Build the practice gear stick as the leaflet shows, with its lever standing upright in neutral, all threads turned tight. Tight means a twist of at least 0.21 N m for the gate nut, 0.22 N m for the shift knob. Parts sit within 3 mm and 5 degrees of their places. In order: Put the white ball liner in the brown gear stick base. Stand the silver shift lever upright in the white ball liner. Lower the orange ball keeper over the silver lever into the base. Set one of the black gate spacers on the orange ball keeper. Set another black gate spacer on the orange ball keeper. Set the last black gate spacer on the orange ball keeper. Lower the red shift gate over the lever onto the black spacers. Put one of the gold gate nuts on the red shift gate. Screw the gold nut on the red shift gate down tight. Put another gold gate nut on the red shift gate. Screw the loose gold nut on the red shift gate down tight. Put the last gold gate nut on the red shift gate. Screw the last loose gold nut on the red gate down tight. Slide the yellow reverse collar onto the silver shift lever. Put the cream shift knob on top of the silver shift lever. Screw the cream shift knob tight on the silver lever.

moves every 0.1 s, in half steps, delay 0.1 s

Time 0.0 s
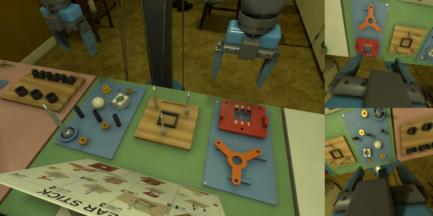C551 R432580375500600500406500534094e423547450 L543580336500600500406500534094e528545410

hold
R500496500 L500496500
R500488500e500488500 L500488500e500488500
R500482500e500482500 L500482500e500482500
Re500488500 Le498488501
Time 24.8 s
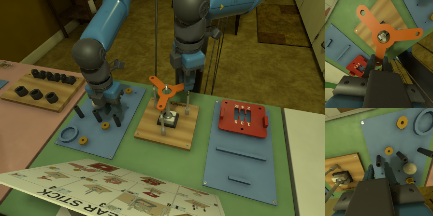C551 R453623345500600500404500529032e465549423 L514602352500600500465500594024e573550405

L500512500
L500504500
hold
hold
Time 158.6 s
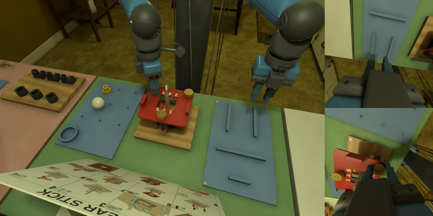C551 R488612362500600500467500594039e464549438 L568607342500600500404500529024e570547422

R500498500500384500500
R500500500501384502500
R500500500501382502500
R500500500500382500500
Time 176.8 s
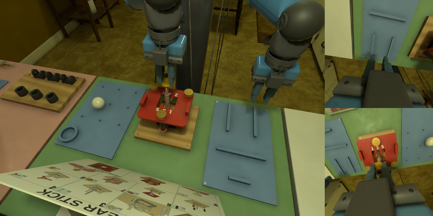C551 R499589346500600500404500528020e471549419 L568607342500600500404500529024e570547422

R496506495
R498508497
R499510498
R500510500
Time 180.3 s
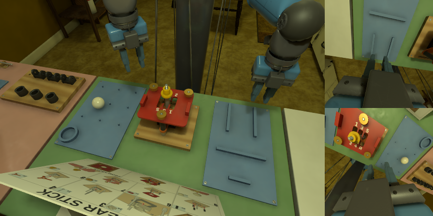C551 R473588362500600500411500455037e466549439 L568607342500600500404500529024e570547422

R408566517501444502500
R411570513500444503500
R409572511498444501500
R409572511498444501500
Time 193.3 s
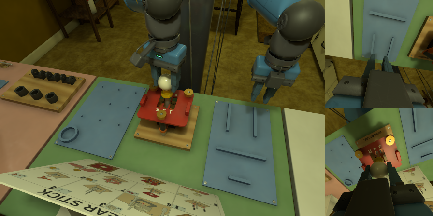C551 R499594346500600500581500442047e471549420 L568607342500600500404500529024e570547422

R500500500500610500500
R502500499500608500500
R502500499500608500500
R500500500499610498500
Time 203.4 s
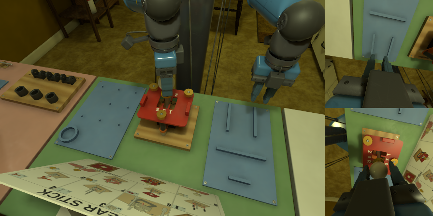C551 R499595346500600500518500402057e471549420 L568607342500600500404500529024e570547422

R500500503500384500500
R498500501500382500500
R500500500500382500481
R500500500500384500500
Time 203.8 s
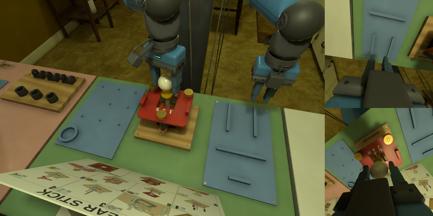C551 R499595347500600500588499452057e471549420 L568607342500600500404500529024e570547422

R500498500500390500500
R500498500500432500500
hold
hold
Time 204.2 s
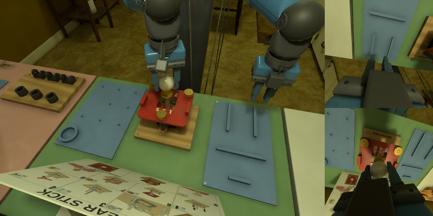C551 R499595346500600500599500514047e471549420 L568607342500600500404500529024e570547422

R500498500498500501500
hold
hold
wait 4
R498498501500550500500
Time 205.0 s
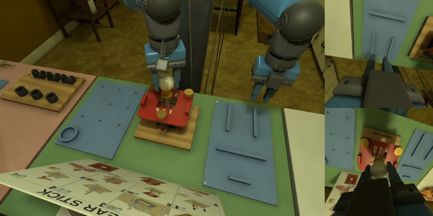C551 R499595346500600500599500514047e471549420 L568607342500600500404500529024e570547422

R498498501500600500500
R500498500501614502500
R500498500501616502500
R500498500500618500500
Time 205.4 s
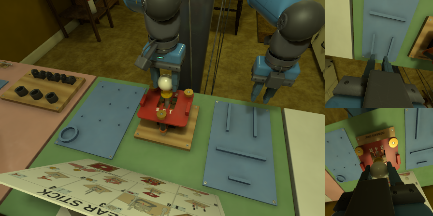C551 R499595346500600500590500456047e471549420 L568607342500600500404500529024e570547422

R500498500500618500500
R500498500500616500500
R501498502498618501500
R500498500498618501500
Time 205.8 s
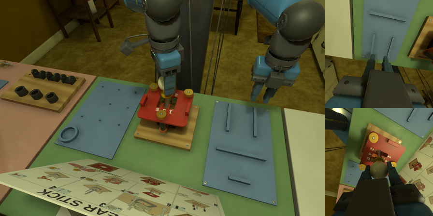C551 R499595347500600501522501402047e471549420 L568607342500600500404500529024e570547422

R500498500500618500500
R500498500500618500500
R500498500498616501500
R500498500498616501500
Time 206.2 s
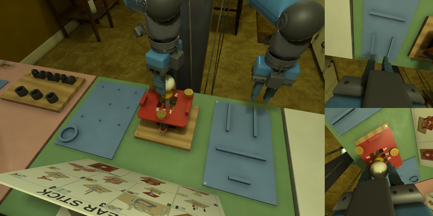C551 R499595347500600501437501422047e471549420 L568607342500600500404500529024e570547422

R500498500498618501500
R499498498498618501500
R499498498500618500500
R500498500500618500500
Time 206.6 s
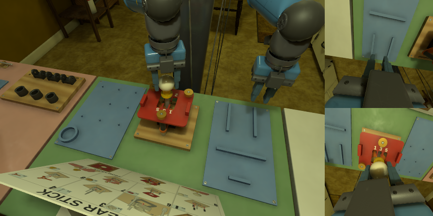C551 R499595347500600501400500500047e471549420 L568607342500600500404500529024e570547422

R501498502501618502500
R500498500500616500500
R500498500500616500500
R500498500498618501500
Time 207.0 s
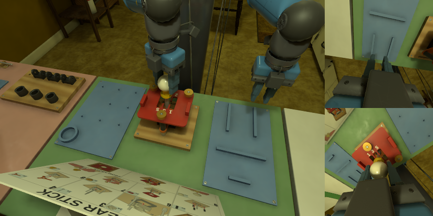C551 R499595347500600501437499578047e471549420 L568607342500600500404500529024e570547422

R500498500498618501500
R500498500500618500500
R500498500500618500510
R500498500498618501500
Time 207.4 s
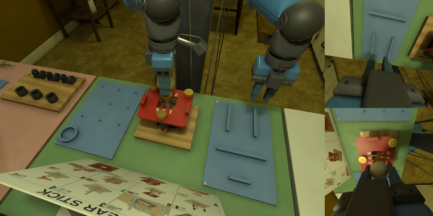C551 R499595347500600501522499597047e471549420 L568607342500600500404500529024e570547422

R500498500498602501500
R500498500500520500500
R501500502500434500500
R500500500500394500500
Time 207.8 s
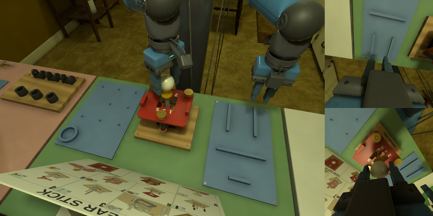C551 R499595346500600500572499569057e471549420 L568607342500600500404500529024e570547422

R498500501500388500500
R500500500500388500500
R501500502500388500500
R501498502502388499500
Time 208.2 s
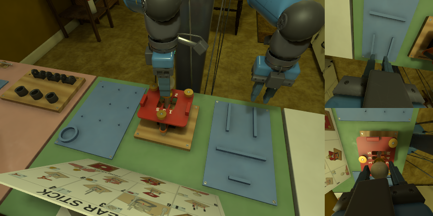C551 R499595346500600500498500600057e471549420 L568607342500600500404500529024e570547422

R500498500502388499500
R499500498500388500500
R500500500500388500500
R500500500500388500500
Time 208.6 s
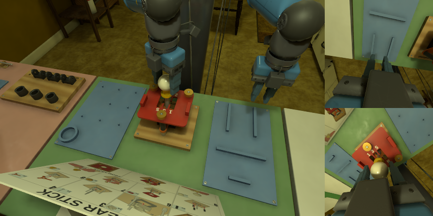C551 R499595346500600501423499564057e471549420 L568607342500600500404500529024e570547422

R500500500500388500500
R498500501502388499500
R498500501502388499500
R500498500500388500500
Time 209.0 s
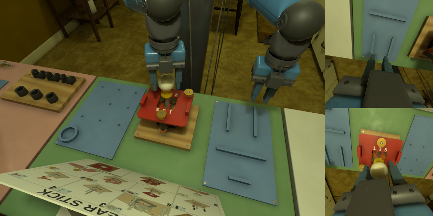C551 R499595347500600501401500484057e471549420 L568607342500600500404500529024e570547422

R500498500500388500500
R500500500500388500500
R500500500500388500500
R501500502500388500500
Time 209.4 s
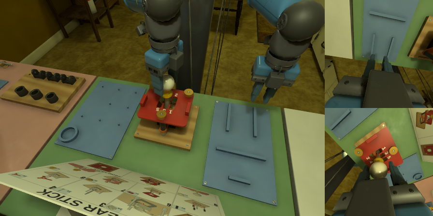C551 R499595347499600501448500415057e471549420 L568607342500600500404500529024e570547422

R500500500500388500500
R500500500500390500500
R500498500500390500481
R500498500502388499500
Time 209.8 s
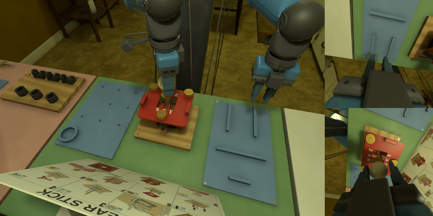C551 R499595347499600500530500404057e471549420 L568607342500600500404500529024e570547422

R500500500502394499500
R500500500500436500500
R500500500500478500500
hold
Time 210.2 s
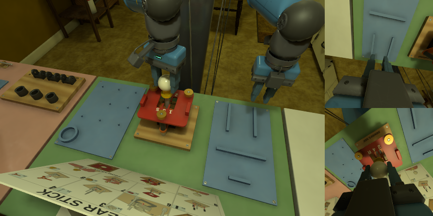C551 R499595346500600500584500446047e471549420 L568607342500600500404500529024e570547422

hold
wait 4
R501502502
hold
hold
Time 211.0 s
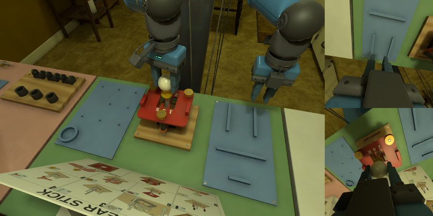C551 R499595347500600500585501448047e471549420 L568607342500600500404500529024e570547422

hold
R500502500500550500500
R500502500500598500500
R500502500500616500500
R500502500499618498500
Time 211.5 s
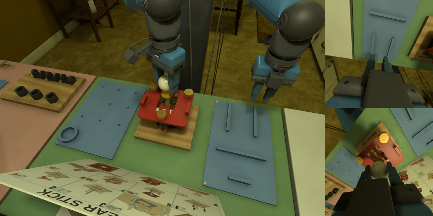C551 R499595347500600500561501421047e471549420 L568607342500600500404500529024e570547422

R500502500499618498500
R500502500500618500500
R500502500500616500500
R500502500500616500500
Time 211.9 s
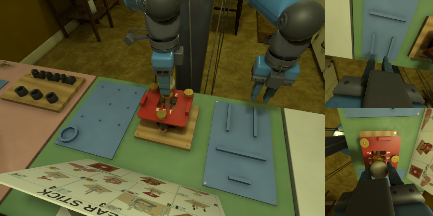C551 R499595347500600500477500403047e471549420 L568607342500600500404500529024e570547422

R500502500500618500500
R500502500500618500500
R500502500499618498500
R500502500499616498500
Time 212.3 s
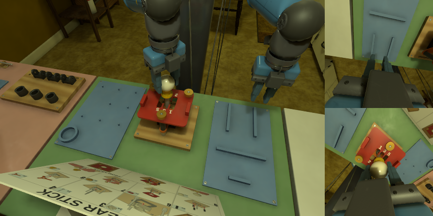C551 R499595347500600500410500457047e471549420 L568607342500600500404500529024e570547422

R500502500502616499500
R500502500502618499500
R500502500499618498500
R500502500499616498500
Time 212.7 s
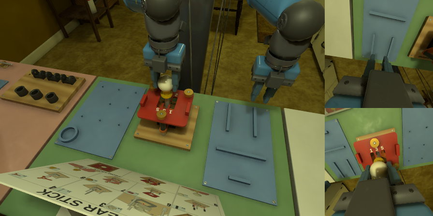C551 R499595347500600500410500543047e471549420 L568607342500600500404500529024e570547422

R502502499499616498500
R502502499499612498500
R500500500500480500500
hold
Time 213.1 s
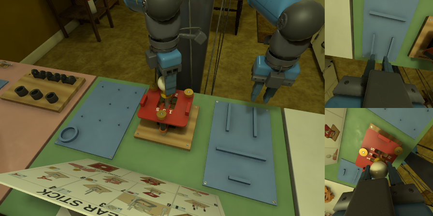C551 R499595347500600499473501596047e471549421 L568607342500600500404500529024e570547422

hold
hold
hold
R500500500500536500500
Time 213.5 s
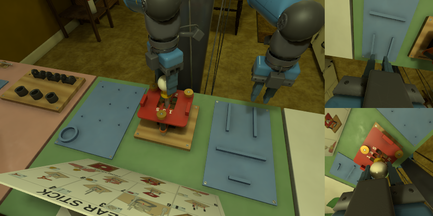C551 R499595347500600500448501585047e471549421 L568607342500600500404500529024e570547422

R500500500500574500500
R500500500500590500500
R500500500500588500531
R500498500500556500500
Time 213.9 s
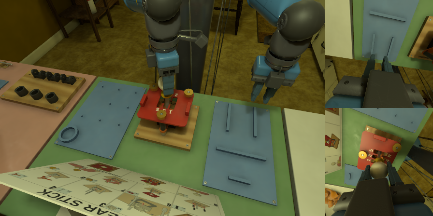C551 R499595347500600500489500599046e471549421 L568607342500600500404500529024e570547422

hold
hold
hold
hold
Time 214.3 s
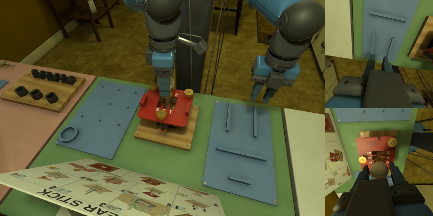C551 R499595347500600500513500599067e471549420 L568607342500600500404500529024e570547422

hold
hold
R488498501
R478496504
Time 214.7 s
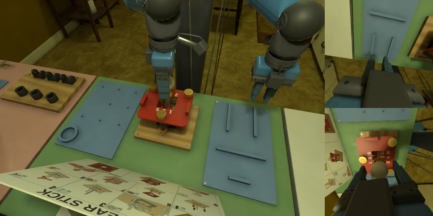C551 R499595347500600500513500599078e471549421 L568607342500600500404500529024e570547422

R466492505
R456488507
R443486509
R432486512
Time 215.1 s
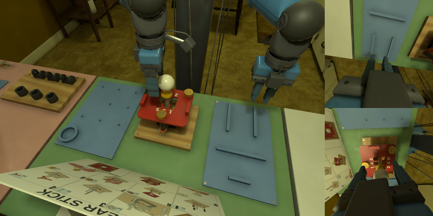C551 R490593348500600499513500599078e469549423 L568607342500600500404500529024e570547422

R427488518
R423490523
R424492528
R425496532
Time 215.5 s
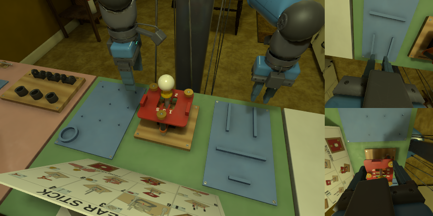C551 R474590352500600499513501599078e466550429 L568607342500600500404500529024e570547422

R433498531
R445500527
R461500521
R475500513
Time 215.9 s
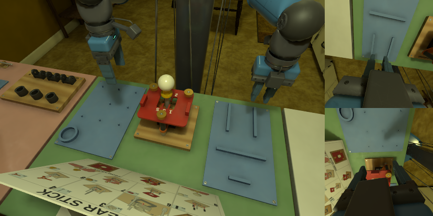C551 R460590359500600499513501599078e466550436 L568607342500600500404500529024e570547422

R487500507
hold
hold
hold
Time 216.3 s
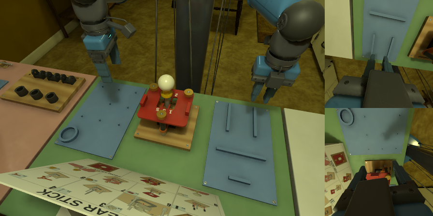C551 R458590360500600500513500599078e467549437 L568607342500600500404500529024e570547422

hold
hold
hold
hold
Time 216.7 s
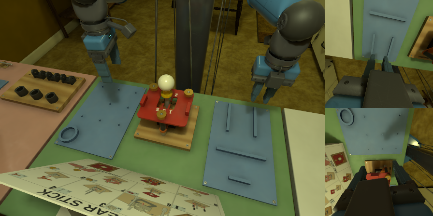C551 R458590360500600500513500599078e467549437 L568607342500600500404500529024e570547422

hold
hold
hold
hold
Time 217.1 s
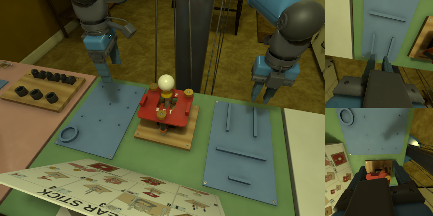C551 R458590360500600500513500599078e467549437 L568607342500600500404500529024e570547422

done
